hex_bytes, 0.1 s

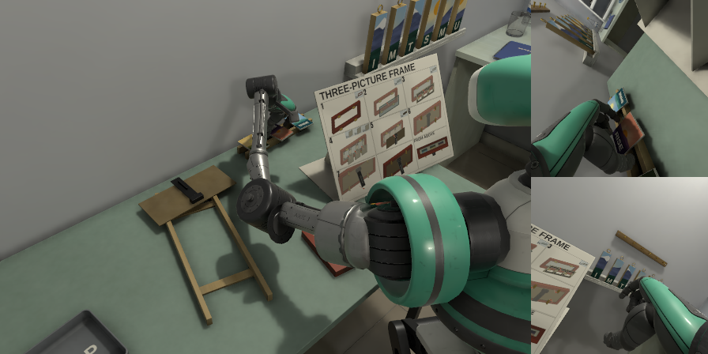R 613 542 1007, -39 81 43, -32 -56 77, 44, tips 15 6 124, 15 87 126, 6 43 74, -10 40 66, -21 39 59. L 35 706 1054, -21 95 21, -69 1 -72, 41, tips 15 -8 124, 15 -85 125, 7 -44 74, -10 -40 66, -21 -39 60. Base. Camera 743, 0 64 76, 100 0 0

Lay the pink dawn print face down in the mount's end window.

8008008008008008008B6800800800800800800800800800800800800800800800801806823800800800919800800800800800800800800800800800800800800800800800800
